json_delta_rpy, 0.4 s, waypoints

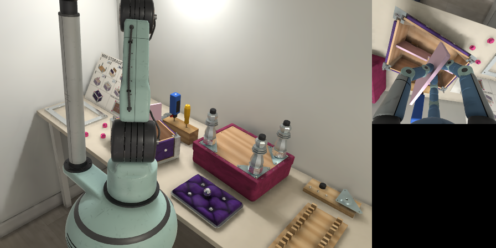R 329 395 227, -2 1 -100, 26 96 0, 16, tips 0 -9 146, 16 10 147, -17 10 147. Base. Camera -473 -566 903, 66 55 -51, 66 -75 6

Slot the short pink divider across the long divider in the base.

{"arm": {"position": {"x": 2.0, "y": -0.1, "z": -4.0}, "rotation": {"roll": 1.3, "pitch": -1.8, "yaw": 0.5}, "grip": 0.01, "thumb": {"thumb_x": 0.0, "thumb_y": 15.6, "thumb_z": -8.9}, "index": {"index_x": -3.5, "index_y": -11.5, "index_z": -3.5}, "middle": {"middle_x": 3.2, "middle_y": -12.0, "middle_z": -3.7}}, "base": {"forward": 0.0, "left": -0.1, "turn_left": 0.0}}
